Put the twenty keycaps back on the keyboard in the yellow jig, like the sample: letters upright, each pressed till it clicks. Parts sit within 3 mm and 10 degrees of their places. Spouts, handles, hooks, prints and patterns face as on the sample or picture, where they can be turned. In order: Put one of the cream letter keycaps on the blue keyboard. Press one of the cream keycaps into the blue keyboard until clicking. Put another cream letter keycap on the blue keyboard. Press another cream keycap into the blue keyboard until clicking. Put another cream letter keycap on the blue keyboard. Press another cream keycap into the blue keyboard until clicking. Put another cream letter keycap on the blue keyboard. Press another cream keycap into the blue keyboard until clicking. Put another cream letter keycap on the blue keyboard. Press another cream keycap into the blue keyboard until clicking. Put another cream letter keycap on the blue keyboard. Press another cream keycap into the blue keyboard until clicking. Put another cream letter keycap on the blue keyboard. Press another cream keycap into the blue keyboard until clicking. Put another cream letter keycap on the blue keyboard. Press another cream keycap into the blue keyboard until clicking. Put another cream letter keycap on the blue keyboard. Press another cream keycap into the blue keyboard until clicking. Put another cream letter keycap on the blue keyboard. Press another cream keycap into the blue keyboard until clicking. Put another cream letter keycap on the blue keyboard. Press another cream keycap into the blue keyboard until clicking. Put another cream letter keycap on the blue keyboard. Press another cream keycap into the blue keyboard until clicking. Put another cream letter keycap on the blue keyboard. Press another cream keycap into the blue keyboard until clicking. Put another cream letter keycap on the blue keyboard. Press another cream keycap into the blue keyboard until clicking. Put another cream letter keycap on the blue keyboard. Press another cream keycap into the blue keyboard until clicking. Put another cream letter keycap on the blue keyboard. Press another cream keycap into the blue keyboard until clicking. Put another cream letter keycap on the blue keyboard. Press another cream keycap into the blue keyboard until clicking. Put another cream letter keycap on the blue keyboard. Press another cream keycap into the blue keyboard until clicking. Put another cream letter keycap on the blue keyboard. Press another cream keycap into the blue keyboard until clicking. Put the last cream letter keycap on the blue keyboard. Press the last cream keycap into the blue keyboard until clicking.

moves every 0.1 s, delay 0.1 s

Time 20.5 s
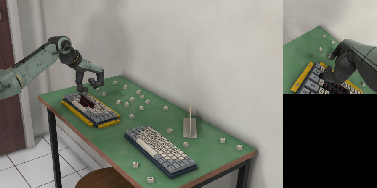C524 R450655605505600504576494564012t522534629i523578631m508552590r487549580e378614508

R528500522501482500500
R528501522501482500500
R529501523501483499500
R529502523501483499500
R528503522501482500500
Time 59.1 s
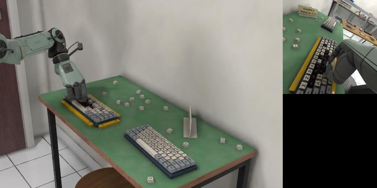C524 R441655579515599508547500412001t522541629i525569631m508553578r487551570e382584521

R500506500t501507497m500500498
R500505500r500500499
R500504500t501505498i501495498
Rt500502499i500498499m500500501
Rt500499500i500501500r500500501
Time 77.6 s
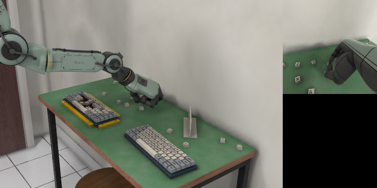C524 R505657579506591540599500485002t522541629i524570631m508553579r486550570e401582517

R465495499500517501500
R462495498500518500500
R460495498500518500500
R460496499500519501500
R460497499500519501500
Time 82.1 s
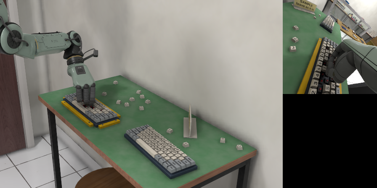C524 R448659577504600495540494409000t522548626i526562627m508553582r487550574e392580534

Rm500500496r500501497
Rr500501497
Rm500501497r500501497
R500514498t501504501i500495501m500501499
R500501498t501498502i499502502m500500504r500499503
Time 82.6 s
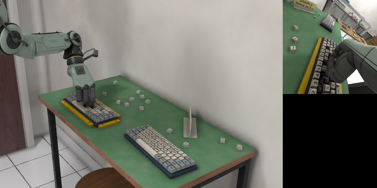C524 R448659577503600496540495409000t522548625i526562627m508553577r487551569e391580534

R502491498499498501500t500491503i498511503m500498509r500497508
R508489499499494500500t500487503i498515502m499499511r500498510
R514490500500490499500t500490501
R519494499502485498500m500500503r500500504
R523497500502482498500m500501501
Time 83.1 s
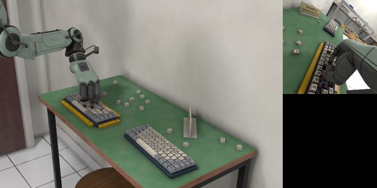C524 R453655577503600496550495414009t522536629i524577631m508552589r487548579e391581531

R526499500502481498500
R526501500503481498500
R525501500503481498500
R525500500503481498500
R526500500503481498500
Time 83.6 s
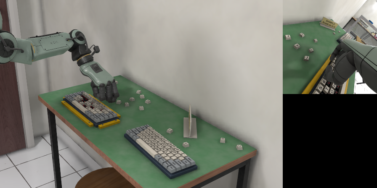C524 R467655577506600502578497437011t522535629i524577631m508553589r487548580e389583523

R526502499503481499500
R526503500504481499500
R526502500504481499500
R526502500503481499500
R526503500503482499500
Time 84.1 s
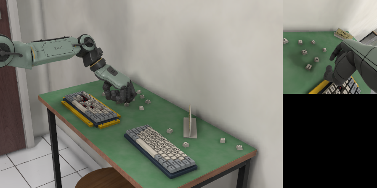C524 R481656577504600509595499468011t522535629i524577631m508553589r487548580e388584517

R526504500504482499500
R527504500504481500500
R527504500504481500500
R525504500503482500500
R521506500502485500500
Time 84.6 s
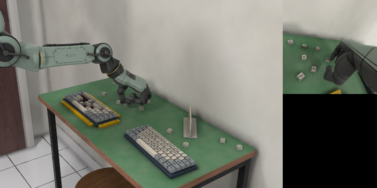C524 R495659577499599515600500503011t522535629i524577631m508553589r487548580e394584517

R516505500502490500500
R507503500
hold
R499500500
hold
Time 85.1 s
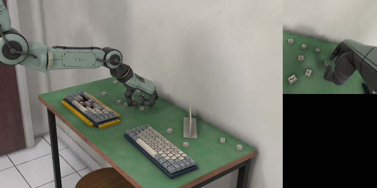C524 R500660577497599516599500516011t522535629i524577631m508553589r487548580e400582518

R501502501
R503505504
R503507507t500503500i500497500
R501508506t500502499i500498499r500500499
R500506503t499500500i500499500r500501500
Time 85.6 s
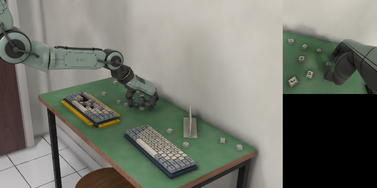C524 R501663579497599516599500516009t523537629i524576631m508553589r487548580e402581519

Rt500499500
Rt500501500i500498500m500500499r500500499
Rt500500501i500499500m500500501r499500500
Rt500503500i500496500m500500501
Rt500504500i501495500r500500501
Ri501495500
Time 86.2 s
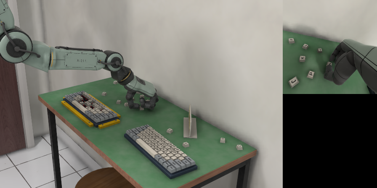C524 R501664579497599516599500515006t522538629i524573631m508553590r486549580e403581520

hold
Rt500503500
hold
Rt500499499i500498499m500500499r500500499
Rt500500498i500496498m500500496r500500496
R495497499501503500500
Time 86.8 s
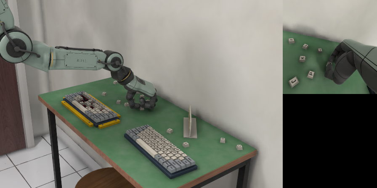C524 R501664579497599516599500515002t522540629i525569631m508553589r487548579e403581520

R489492498501507500500t500503499i500496499m500500496r500500496
R481489497500511500500m500500496r500500497
R475488497499515500500t501504499m500500496r500500497
R472490497499518500500m500500496r500500497
R472492496500519500500m500500497r500501497
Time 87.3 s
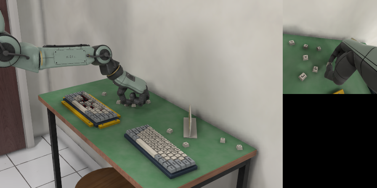C524 R492659578501599517600500496002t522540629i524568631m508553582r487549573e394584517

R472493496500518500500
R472493496500518500500
R472493496500518501500m500500499r500501499
R471494496499518501500
R471495497499519501500
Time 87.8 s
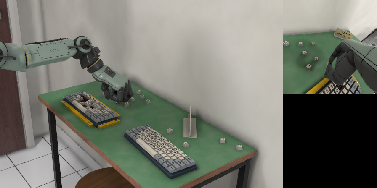C524 R477654576507598516593500462002t522540629i524568631m508553579r487550570e385585513

R471496497500519501500
R472496497500518501500
R472496496499518501500
R472497496499518501500
R472498497499518501500
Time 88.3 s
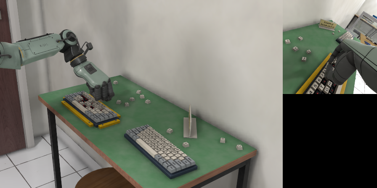C524 R461652574512598513574500432002t522540629i524568631m508553579r487550570e382586513

R472500497500518501500
R472502497500518501500
R477506498499515501500
R484509499499511501500
R492507499
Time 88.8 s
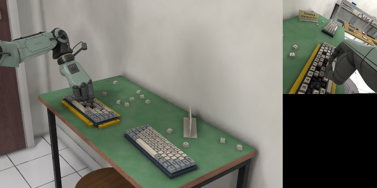C524 R448653572516598508550499413002t522540629i524568631m508553579r487550570e381585516

R497503500500502502500
hold
hold
R500503500
R500506500t500506498i501494497m500501499r500500499
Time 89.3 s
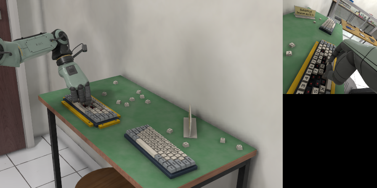C524 R446655572515599508547500412002t522540629i524568631m508553579r487550570e382585517

R500507500m500501498r500501498
R500507500t500507497i501493496m500501498
R500505500m500500498
R500503500t501506498i501495498m500500499
R500502500t500502499i500498499m500500501
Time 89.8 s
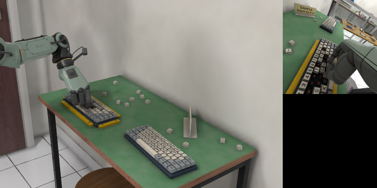C524 R446658572515599508547500412002t522540629i524568631m508554576r487551568e382585518

Rt500499500i500501500
hold
Rt500498500i500502500
hold
R500500500i499502501
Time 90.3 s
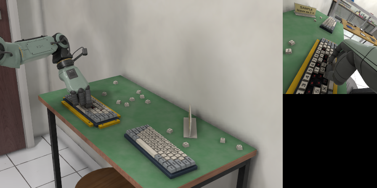C524 R446658572515599508547500412004t522538629i525569630m508554578r487551568e382585518

R500497500i499502501
R500495500t501504500i500499501m500498512r500497511
R500496500497500503500t501507500i501495500
R501498500493500506500i501494500m500500509
R501499501491500508500t500505500i501494500r500500503
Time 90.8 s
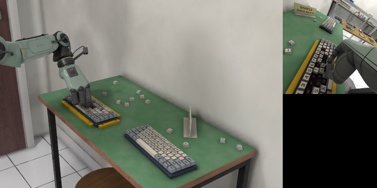C524 R446657572512599505547499412000t522543629i525567631m508552589r487548578e383585518

R501500502491500508500t499503500r500500501
R500502502t500504500
R500504500t500504499i500499499
R500508499500503500500t500501499i500498499
R500512499500506500500t500501498i500497498m500500498r500500498
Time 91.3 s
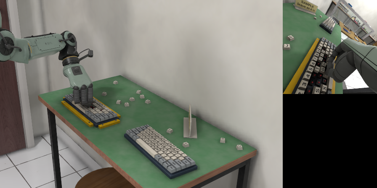C524 R446658572503600495547494412000t522547629i525563631m508553590r487548580e387583526

R499517499500505501500t501503498i501496498m500499496r500500497
R499521500t501505499i501495499r500500496
R499520499m500500496r500500496
Rm500500496r500500497
Rm500500496r500500497
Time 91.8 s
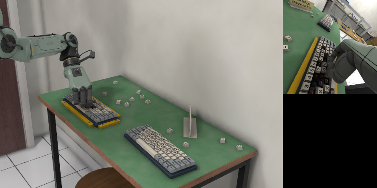C524 R446659572504600496541494409000t522548625i526562627m508552585r487548575e389582529

Rm500500496r500501497
R500517499
R500505499t501500502i499500502m500500501r500500501
R500493499499499502500t501493503i498509503m500500506r500499505
R503487500499496501500t500488504i497515503m500500508r500499507
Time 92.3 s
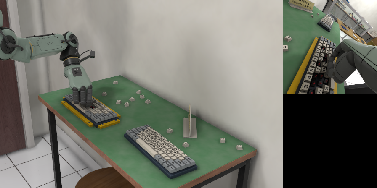C524 R446659572503600495541495409000t522547627i526563629m508552581r487549573e388583528

R507485502500492499500t500489501i498513501r500500506
R511490503501488498500t500494500
R515494504502484498500m500500502
R518497506502482499500
R518499506502482499500
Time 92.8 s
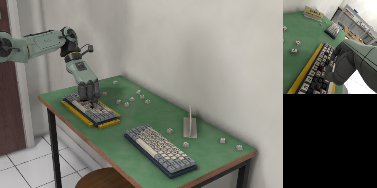C524 R452653574505600497560495420010t522535629i523578630m508552589r487549580e386584524

R517500505502482498500
R517500505503482498500
R517501505503482499500
R517502505503482499500
R518503506503482499500
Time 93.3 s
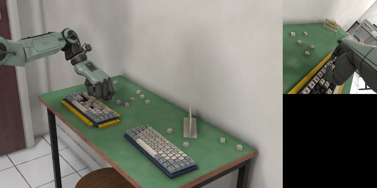C524 R462653577506600503583497445010t522535629i523578630m508552590r487549580e384585518

R518503506503482499500
R518503506504482499500
R518503506504482499500
R518504505503482500500
R518505505503482500500
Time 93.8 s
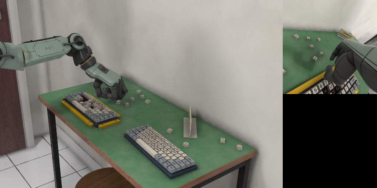C524 R472655581504599510597498476010t522535629i523578630m508552590r487549580e383585514

R518505506503482500500
R518505506503483500500
R519505505503483500500
R518506505503483501500
R516507505503485501500
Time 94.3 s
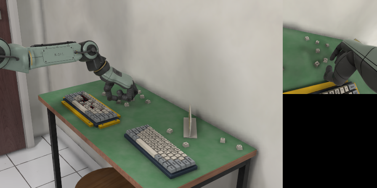C524 R481658584499599514600500510010t522535629i523578630m508552590r487549580e387585514

R512508504502488500500
R507505502502494500500
hold
R500499500500500500500
hold
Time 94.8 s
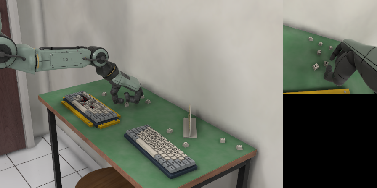C524 R486660585496599517597500524010t522535629i523578630m508552590r487549580e392584515

hold
R501505504
R502508508t500502500i500499500
R502508507t500501500
R500507503t500503499i500497499m500500498r500500498
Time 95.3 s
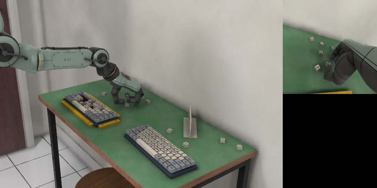C524 R486662587496599516597500524009t522536629i523577630m508552590r487549580e393584517

Rt500502500i500498500m500501500r500499500
R500500500t500501500i500499500m500501500r500500499
Rt500499501i500500501m500500501r500500501
Rt500502500i501496500
Rt500503500
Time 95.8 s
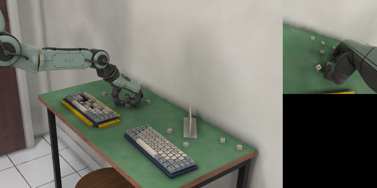C524 R486664587496599516597500524007t522538629i524575631m508552589r487548579e394584518

Rt500504500i501495500
R500500500t500503500i500496500
Rt500503500
Rt500499499i500499499
Rt500501498i500497498m500500498r500500498
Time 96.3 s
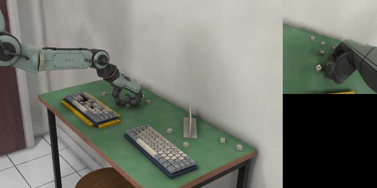C524 R486664588496599516597500524001t522541629i524570631m508552590r487548580e394583518

Rm500499496r500500496
R499497499500502500500t500503499
R496490497500505500500m500500496r500500496
R493487494500510499500m500500496r500500497
R490488491500515500500i500497499m500500496r500500497
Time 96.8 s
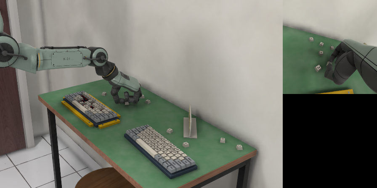C524 R485661587497599517598500518001t522540628i524570630m508552584r487548574e393584517

R488490489500518500500m500500497r500501497
R487492489500519500500
R488494489500519500500m500501498r500501498
R488495489499519500500
R488495489499519500500
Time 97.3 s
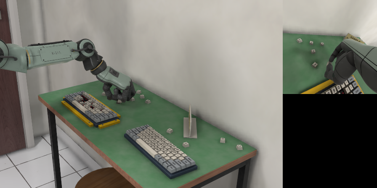C524 R479656581503598517599500484001t522541629i524570630m508552580r487550571e386585513

R487496489499519501500
R487497490500519501500
R487497490500519501500
R487498489499519501500
R488498489499519500500
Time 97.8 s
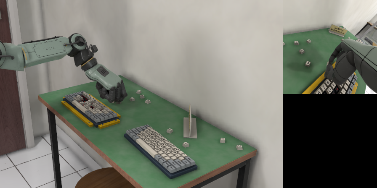C524 R472654575509598515586500450002t522541629i524570630m508553579r487550570e383585513

R488499490499519500500
R487499490499519501500
R487500489500519501500
R488501489500518501500
R489502491499517501500
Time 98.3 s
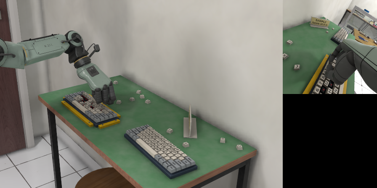C524 R465653568514598511563500422002t522541629i524570630m508553579r487550570e384585515

R491504493499515501500
R494504495500510501500
hold
hold
R500500500
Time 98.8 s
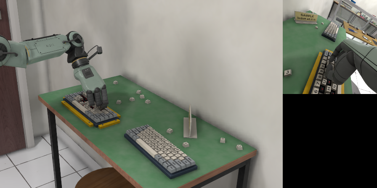C524 R462655566515598508547500412002t522541629i524570630m508553579r487550570e385585517

hold
R500502500t501506498i501495498m500501499r500501499
R500505500i501494498m500501498
R500507500i501494497m500501497r500501498
R500507500i501493497r500501498
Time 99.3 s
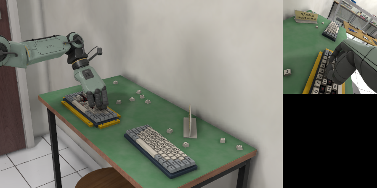C524 R462656566515599508547500412002t522541629i524570631m508554578r487551569e385585517

R500505500
R500504500t500507497
Rt500504498i500497498
R499502500t501500500i500500499
Rt500499500i500501500
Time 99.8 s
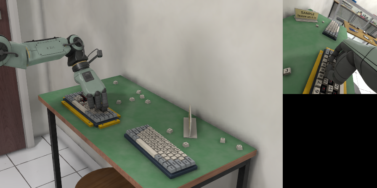C524 R462658566515599508547500412002t522541629i524569631m508554576r487551568e386585518

Ri500501500
R500500500t500498500i500501500
R500497500i500502500
R500495500497500502500t500504500i500496500m499498513r500497512
R500496500494500505500t500506500
